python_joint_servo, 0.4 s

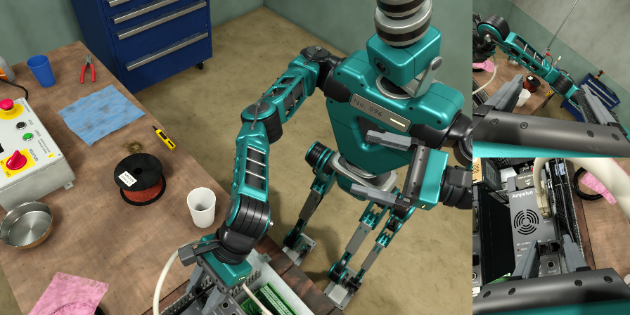R joints 95 -6 -69 32 -128 82 45, 697 -33 257, 53 -7 -85, -16 -99 -1, 41. L joints 56 41 -12 129 -81 61 25, 371 76 450, 30 -95 -7, -87 -30 38, 94. Torso joints 177. Camera 836 173 964, -48 -42 -77, -66 75 0
right.servo_j([1.653, -0.106, -1.202, 0.564, -2.227, 1.426, 0.788])
right.gripper.move(0.041)
left.servo_j([0.970, 0.711, -0.206, 2.244, -1.420, 1.067, 0.436])
left.gripper.move(0.094)
torso.move(0.177)

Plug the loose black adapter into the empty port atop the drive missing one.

right.servo_j([1.659, -0.107, -1.201, 0.566, -2.224, 1.436, 0.789])
right.gripper.move(0.050)
left.servo_j([0.969, 0.712, -0.206, 2.245, -1.420, 1.066, 0.435])
